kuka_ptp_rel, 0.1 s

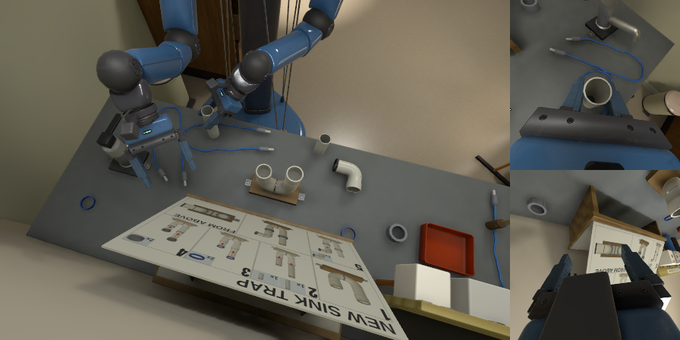R joints 13 19 111 21 -93 155, 629 -258 226, 63 23 -74, -34 94 0, 94. L joints -43 5 104 23 -68 150, 412 -199 107, 23 -70 -68, -95 -31 0, 39. Torso joints 732. Base. Camera 850 -79 767, -37 3 -93, 6 100 0

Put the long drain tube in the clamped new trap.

L: PTP_REL {A1 0.12, A2 0.53, A3 2.31, A4 -0.59, A5 -2.43, A6 1.52}
L: GRIP(34.7)
